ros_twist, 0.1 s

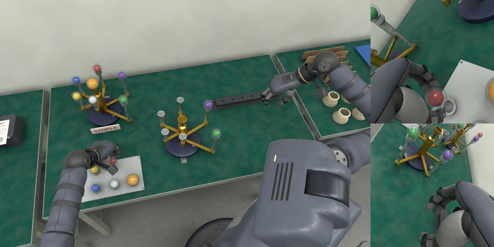R 316 -411 203, -1 0 -100, 71 70 0, 37, tips 15 21 124, 24 73 125, 6 73 125, -10 41 66, -22 39 59. L 595 159 67, 0 0 -100, -50 87 0, 34, tips 15 -21 124, 24 -70 125, 6 -70 125, -10 -40 60, -21 -40 55. Base. Camera 98 242 1008, 39 -36 -85, -67 -74 1

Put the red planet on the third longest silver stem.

right_twist: {linear: {x: 0.000, y: 0.000, z: 0.000}, angular: {x: 0.00, y: 0.00, z: 0.00}}
right_gripper: {position: 0.037}
right_thumb: {thumb_x: 0.000, thumb_y: 0.000, thumb_z: 0.000}
right_index: {index_x: 0.000, index_y: 0.000, index_z: 0.000}
right_middle: {middle_x: 0.000, middle_y: 0.000, middle_z: 0.000}
right_ring: {ring_x: 0.000, ring_y: 0.000, ring_z: 0.000}
right_little: {little_x: 0.000, little_y: 0.000, little_z: 0.000}
left_twist: {linear: {x: -0.007, y: -0.169, z: 0.199}, angular: {x: 0.00, y: 0.00, z: 0.00}}
left_gripper: {position: 0.019}
left_thumb: {thumb_x: 0.000, thumb_y: 0.000, thumb_z: 0.000}
left_index: {index_x: 0.000, index_y: 0.000, index_z: 0.000}
left_middle: {middle_x: 0.000, middle_y: 0.000, middle_z: 0.000}
left_ring: {ring_x: 0.000, ring_y: 0.000, ring_z: 0.000}
left_little: {little_x: -0.004, little_y: 0.000, little_z: -0.012}
cmd_vel: {linear: {x: 0.000, y: 0.000}, angular: {z: 0.00}}
